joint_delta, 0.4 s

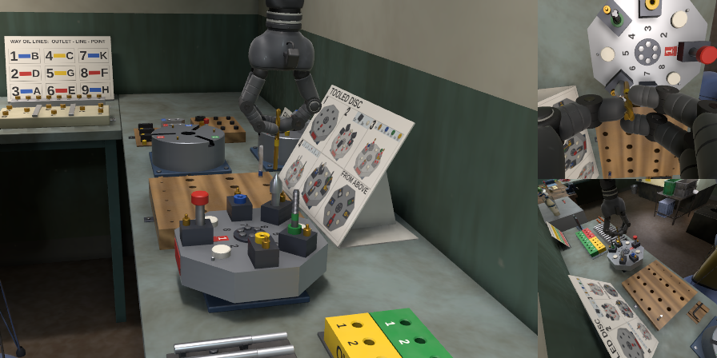R joints 3 136 -19 96 -71 45 -57, 492 -796 1081, -2 3 -100, -87 49 3, 0, tips 0 -12 159, 15 10 161, -15 4 158. Torso joints 496. Camera -167 -1609 1356, 59 74 -33, 79 -61 3

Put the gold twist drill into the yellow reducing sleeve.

R559490395485500480444500t500505497i500491495
